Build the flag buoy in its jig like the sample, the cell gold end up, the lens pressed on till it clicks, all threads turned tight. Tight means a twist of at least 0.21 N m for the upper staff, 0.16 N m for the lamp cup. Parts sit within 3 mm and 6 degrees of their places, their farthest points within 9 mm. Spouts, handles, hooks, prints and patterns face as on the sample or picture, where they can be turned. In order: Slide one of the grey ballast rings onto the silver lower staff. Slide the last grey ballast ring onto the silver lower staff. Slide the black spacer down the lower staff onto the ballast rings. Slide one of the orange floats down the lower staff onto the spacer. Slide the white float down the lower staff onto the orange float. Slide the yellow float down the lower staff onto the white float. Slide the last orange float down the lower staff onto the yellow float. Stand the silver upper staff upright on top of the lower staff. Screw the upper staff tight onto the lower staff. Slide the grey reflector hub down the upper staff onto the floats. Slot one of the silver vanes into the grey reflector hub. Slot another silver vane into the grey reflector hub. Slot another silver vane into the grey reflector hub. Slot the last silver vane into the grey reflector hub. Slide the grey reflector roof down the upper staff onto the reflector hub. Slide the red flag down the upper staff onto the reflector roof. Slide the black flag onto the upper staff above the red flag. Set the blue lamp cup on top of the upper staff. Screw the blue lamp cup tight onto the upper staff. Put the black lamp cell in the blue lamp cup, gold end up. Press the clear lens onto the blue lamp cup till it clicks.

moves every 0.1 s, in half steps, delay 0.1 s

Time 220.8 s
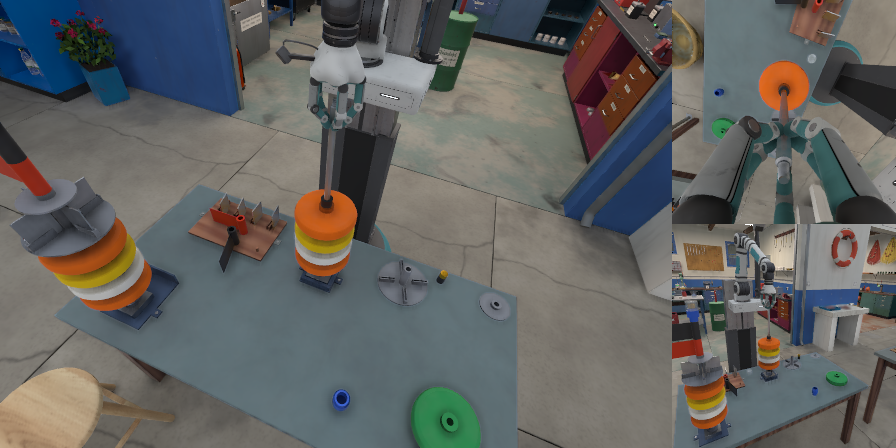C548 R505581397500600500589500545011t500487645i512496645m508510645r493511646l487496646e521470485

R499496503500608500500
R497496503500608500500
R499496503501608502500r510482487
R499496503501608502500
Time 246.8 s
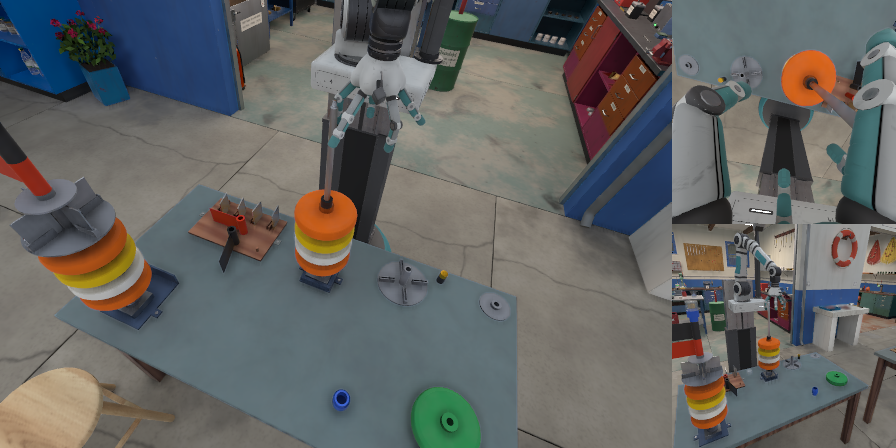C548 R528591402500600501446499584114t500432647i612464629m537551646r462552647l389464631e524470483

R541600500500472500500t500508500m493491500r507491500
R538602497500472500500t500508500m493491500r507490500
R538602493499472498500t500507500m493491500r507490500
R539600490499474498500t500508500m493491500r507490500
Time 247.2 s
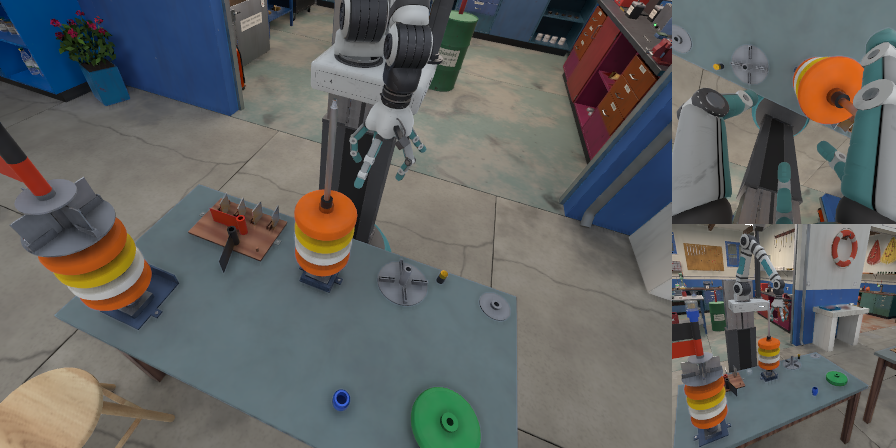C548 R537613401499600501429499571089t500442647i612464629m529540646r471541647l389464631e528475464

R541598489497474499500t500509500m493490500r507491500
R542598487497474499500t500510500m493490500r506491500
R544598486499472498500t500511500m494491500r506491500
R545598488499472498500t500511500m497496500r503495500
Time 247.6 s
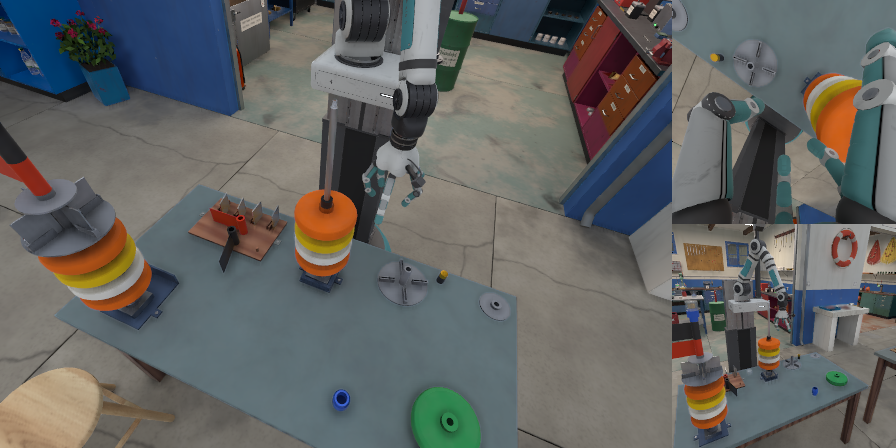C548 R545632399499600501418499558066t500452647i612464629m522530647r478531647l389464631e533482450

R545596488497474499500t500511500m498497500r503496500
R547596489497474499500t500510500
R547596489499472498500t500503499i499500501m497496499r503496499l499500499
R547596489499472498500t500501500i500500499m500499500r500499500
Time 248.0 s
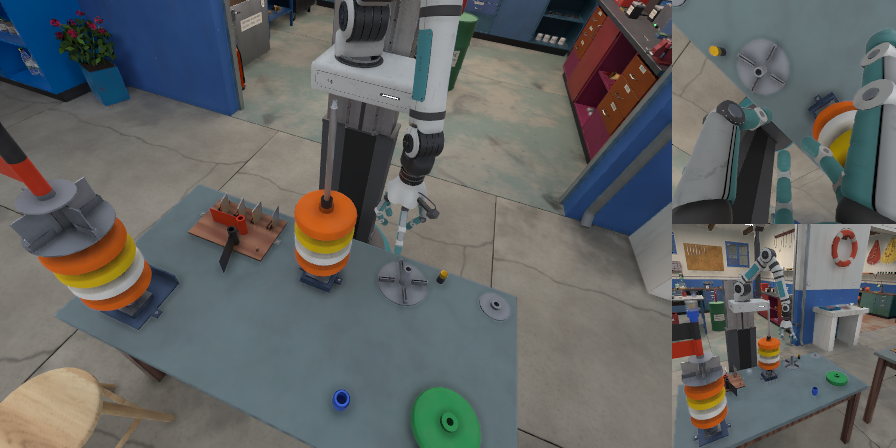C548 R555654395499600501408499540048t500466647i612464629m518525647r482525647l389464631e543497433

R547596489497474499500l498500498
R546596492497474499500t500507498i499500501m497496498r503496498l499500499
R544594492499474498500t500501500i501500499m500501500r500501500l498499498
R542590496499476498500t500501500i501500500l496499496
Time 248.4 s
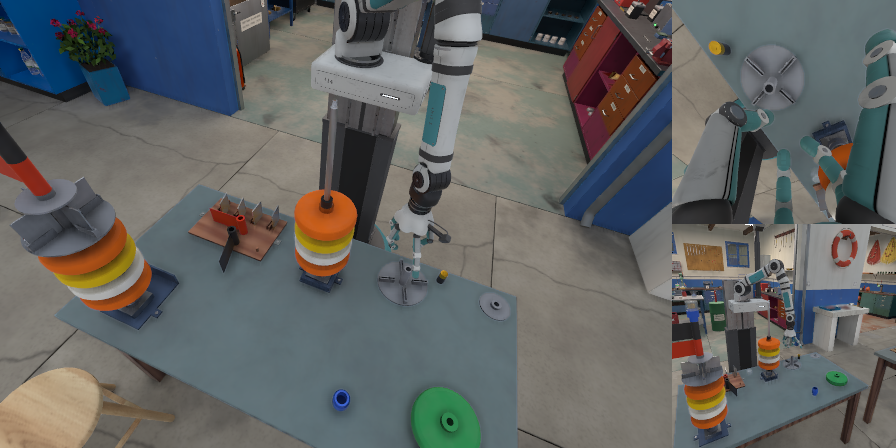C548 R567678393499600501402499518040t500470645i612464629m516522646r484522646l390465632e555520421

R534574499499480498500t500499501l496499496
R524556501497486499500l497499497
R513536501497490499500
R508520503500494500500
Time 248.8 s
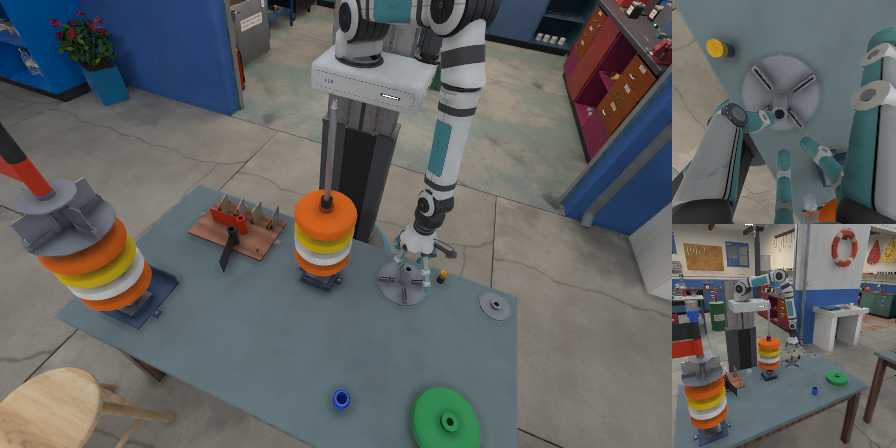C548 R573693392500600500400500505044t500470646i613463629m517524646r483524647l389464631e560533419

R503506501
R501502502
hold
hold
